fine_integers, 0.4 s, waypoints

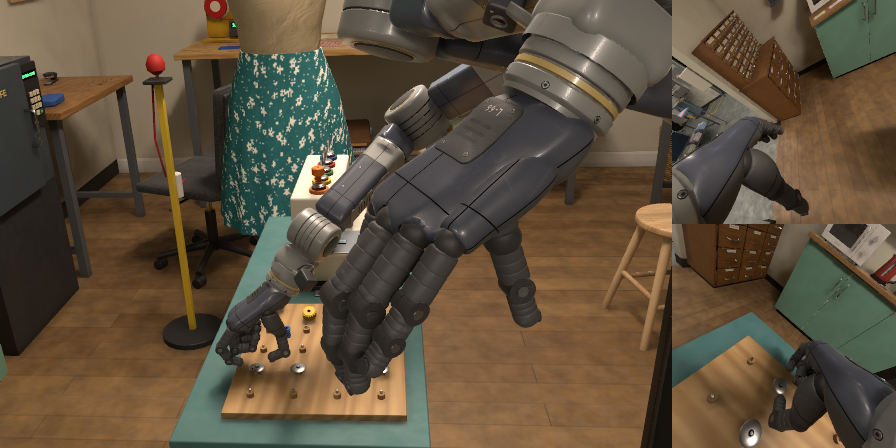R 574 -117 26, -2 13 -99, 99 14 -1, 24, tips 16 20 107, 17 74 108, 6 43 74, -10 40 66, -22 39 60. L 379 470 451, 0 0 -100, -96 -29 0, 96, tips 15 12 123, 21 -106 124, 4 -106 125, -13 -107 122, -28 -104 102. Base. Camera 437 805 661, 0 -92 -39, -100 2 -4
57384,-11703,2609,-19903,-22913,-1258,2383,1645,1957,10659,1651,7354,10788,636,4324,7372,-971,3996,6606,-2172,3874,5984,37888,47025,45082,25246,-18661,13,9600,1508,1201,12308,2109,-10567,12423,401,-10621,12529,-1252,-10689,12155,-2813,-10438,10221,0,0,0

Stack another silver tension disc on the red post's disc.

57358,-11819,1698,-19906,-22912,-1257,1705,1645,2357,10659,1651,6854,10788,638,4362,7340,-975,4045,6586,-2155,3868,5982,37893,47037,45076,25243,-18658,19,9600,1508,1201,12308,2108,-10567,12423,401,-10621,12530,-1252,-10689,12155,-2813,-10438,10221,-2,-2,0
